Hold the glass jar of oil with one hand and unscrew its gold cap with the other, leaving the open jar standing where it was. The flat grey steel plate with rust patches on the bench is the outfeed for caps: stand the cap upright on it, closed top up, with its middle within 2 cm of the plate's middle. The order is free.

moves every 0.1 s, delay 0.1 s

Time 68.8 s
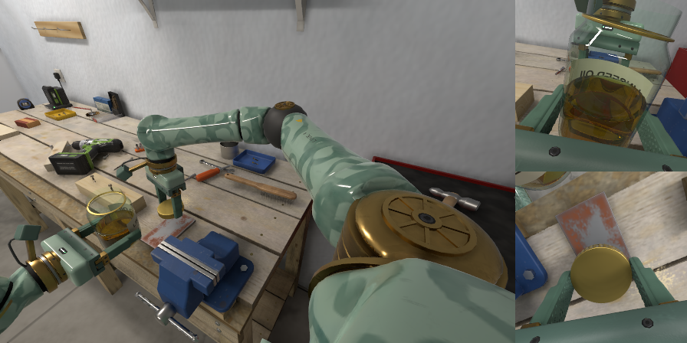C534 R443614363494600493425500566066e517549356 L431599340551511585585508448078e423563230

R495524492e492508497
R498518496e496507498
R500512498
R501507499
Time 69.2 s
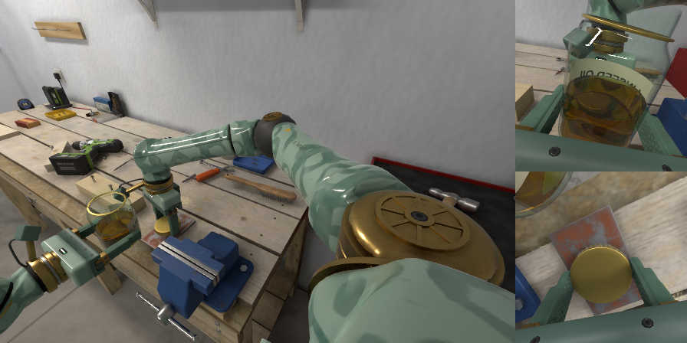C534 R441624360494600493425500566066e514553355 L431600340551511585585508448078e423564230

R500504499499499500511
R501503499499499500500
R500501500500500500500
hold
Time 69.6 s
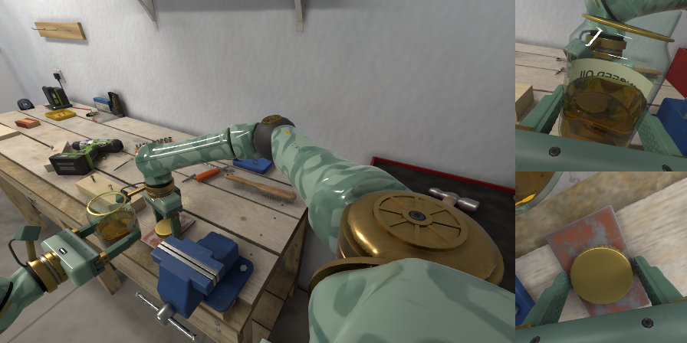C534 R441625360493599493425500566077e514553355 L431600340551511585585508448078e423564230

hold
hold
R501494499
R500485498500500500533
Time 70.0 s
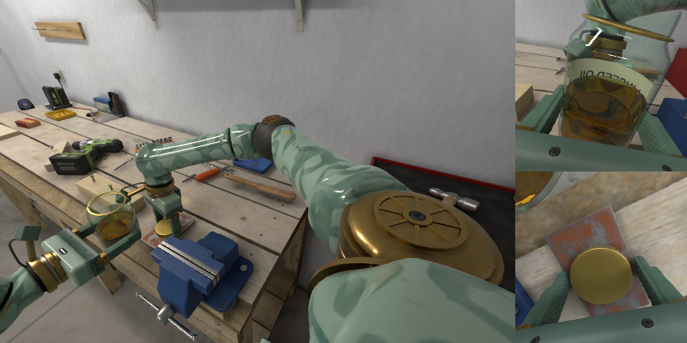C534 R441625360493600493425500566077e514553355 L431600340551511585585508448078e423564230

R499471497
R500460496500502500500
R500453497500513499500
R500450500500527498500
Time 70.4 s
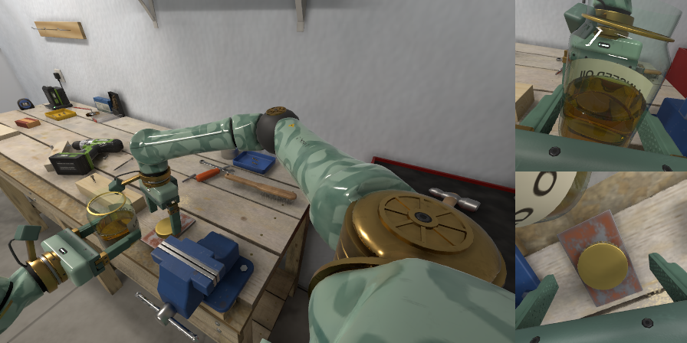C534 R440611359493600493428500569110e516546356 L431600340551511585585508448078e423563230

R501449503500538497500e501468498
R502448504500544498500e500466497
R502448505501547498500e501465496
R501449502501548499500
